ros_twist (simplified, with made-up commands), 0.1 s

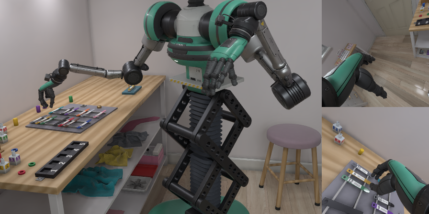R 479 -582 87, 1 -4 -100, 52 -85 4, 17, tips 15 31 124, 24 63 126, 6 63 126, -10 40 66, -22 39 59. L 322 404 333, 0 0 -100, -100 0 0, 96, tips 15 12 123, 21 -106 124, 4 -106 125, -13 -107 122, -28 -104 102. Base. Camera 1012 1027 576, -58 -75 -31, -79 62 -4

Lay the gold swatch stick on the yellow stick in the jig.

right_twist: {linear: {x: 0.121, y: 0.031, z: -0.069}, angular: {x: 0.03, y: 0.00, z: -0.01}}
right_gripper: {position: 0.017}
right_thumb: {thumb_x: 0.000, thumb_y: 0.000, thumb_z: 0.000}
right_index: {index_x: 0.000, index_y: 0.000, index_z: 0.000}
right_middle: {middle_x: 0.000, middle_y: 0.000, middle_z: 0.000}
right_ring: {ring_x: 0.000, ring_y: 0.000, ring_z: 0.000}
right_little: {little_x: 0.000, little_y: 0.000, little_z: 0.000}
left_twist: {linear: {x: 0.000, y: 0.000, z: 0.000}, angular: {x: 0.00, y: 0.00, z: 0.00}}
left_gripper: {position: 0.096}
left_thumb: {thumb_x: 0.000, thumb_y: 0.000, thumb_z: 0.000}
left_index: {index_x: 0.000, index_y: 0.000, index_z: 0.000}
left_middle: {middle_x: 0.000, middle_y: 0.000, middle_z: 0.000}
left_ring: {ring_x: 0.000, ring_y: 0.000, ring_z: 0.000}
left_little: {little_x: 0.000, little_y: 0.000, little_z: 0.000}
cmd_vel: {linear: {x: 0.000, y: 0.000}, angular: {z: 0.00}}
